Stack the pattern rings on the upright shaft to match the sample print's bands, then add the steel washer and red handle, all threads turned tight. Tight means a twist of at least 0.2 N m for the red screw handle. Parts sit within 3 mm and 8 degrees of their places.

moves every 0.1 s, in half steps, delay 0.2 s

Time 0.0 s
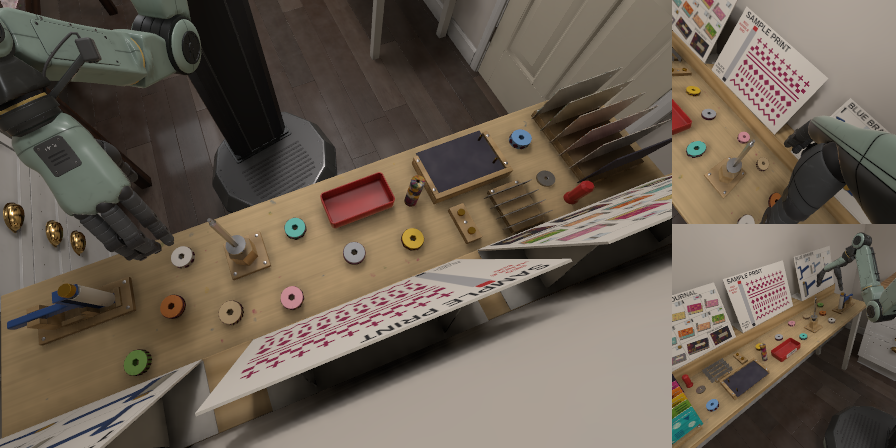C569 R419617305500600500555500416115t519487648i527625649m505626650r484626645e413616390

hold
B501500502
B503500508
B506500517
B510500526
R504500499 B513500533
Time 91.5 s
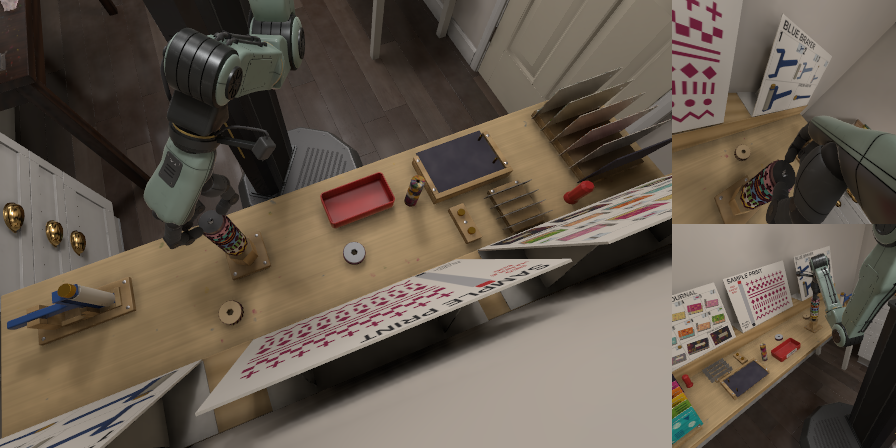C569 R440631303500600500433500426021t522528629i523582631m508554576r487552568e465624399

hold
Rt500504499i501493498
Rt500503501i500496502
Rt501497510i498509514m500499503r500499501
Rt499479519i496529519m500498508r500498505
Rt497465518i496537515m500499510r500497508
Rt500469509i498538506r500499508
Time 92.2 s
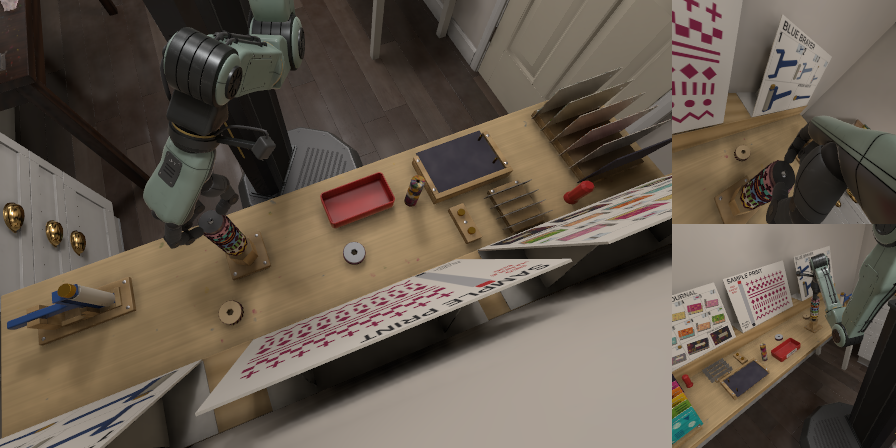C569 R440631303500600499433499426020t522528632i522582635m508554577r487552568e465624398

Rt499479500m500500506r500499507
Ri501507498m500500504
Rt499494498r500499503
hold
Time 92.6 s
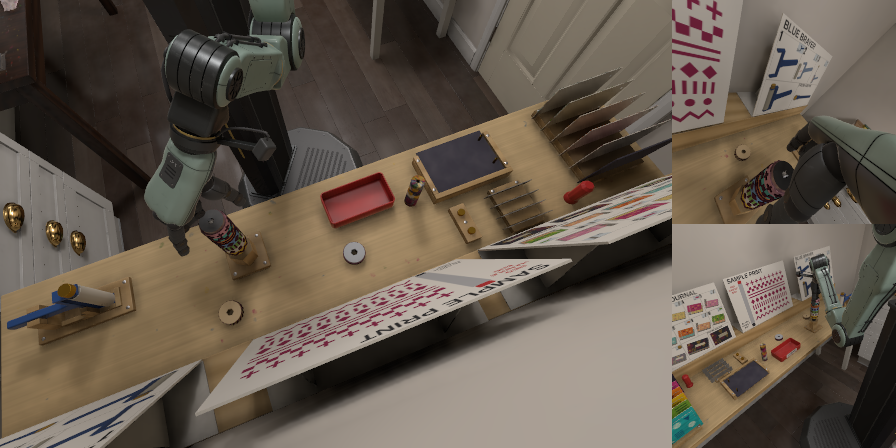C569 R440632303500600500433500426075t521493649i519622649m508553587r487549577e465624399

hold
Rt500499500
hold
hold
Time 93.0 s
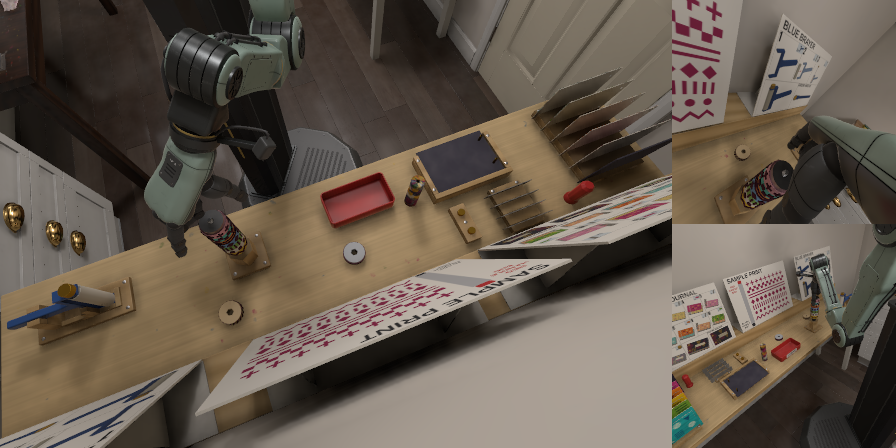C569 R440631303500600500433500426082t520487647i519625648m508553590r487548580e465624399

hold
hold
hold
hold
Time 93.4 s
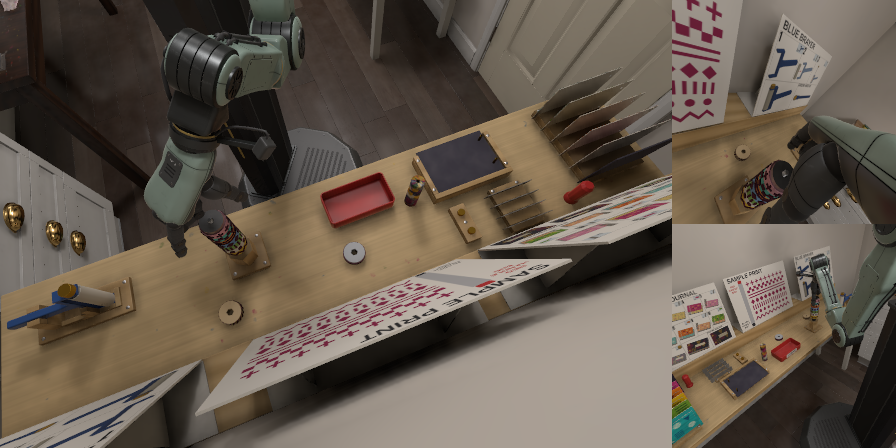C569 R440631303500600500433500426083t520487647i519625648m508553590r487548580e465624399

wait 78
R506478503499498496500t500503501i500491502
R519456505497496492500t500506501i500487502
R544452510495494491500t500509501i500485501
R571460517494492487500t499510500i500488500
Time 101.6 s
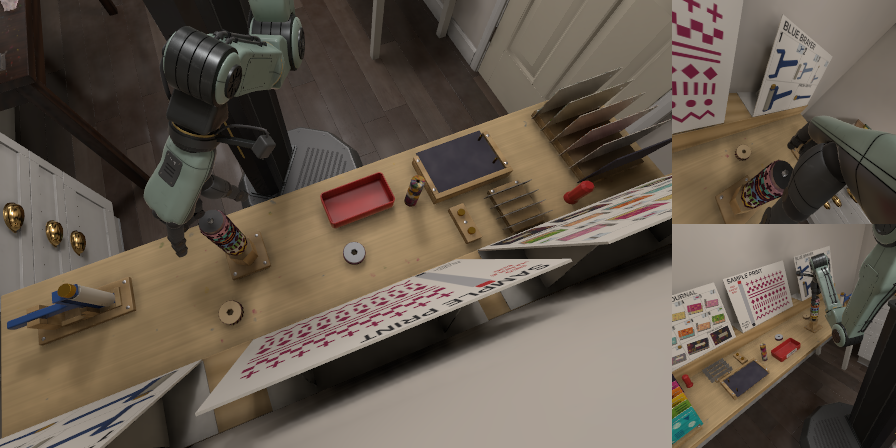C569 R441630304501600499433500426081t520487648i519624649m508553590r487548580e465624398

R590476522494492487500t499511500i500490500
R600492525494492487500t500511500i500490500
R602502524494494487500t500511500i500489500
R602508522494494487500t500511500i500489500
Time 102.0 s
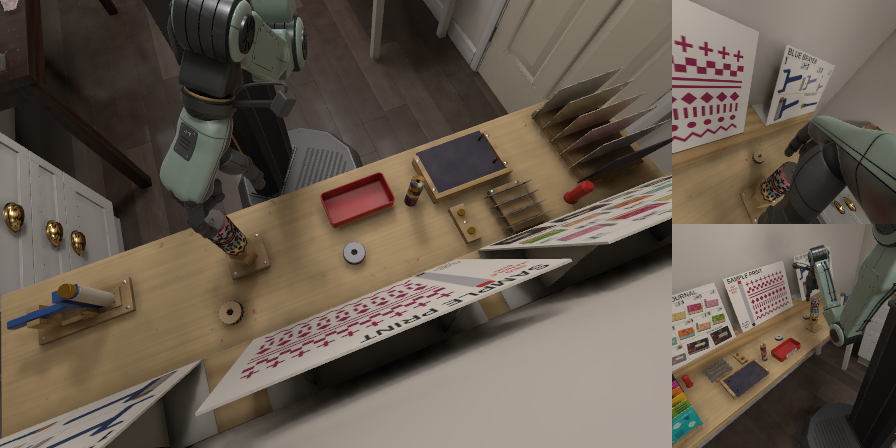C569 R456621307510599494437502422060t519500649i519606650m508553590r487548580e467624398

R602514522494492487500t500511500i500489500
R602516522494492487500t500511500i500489500
R602520522496492486500t500510500i500495500
R600522525496492486500t500510500i500495500
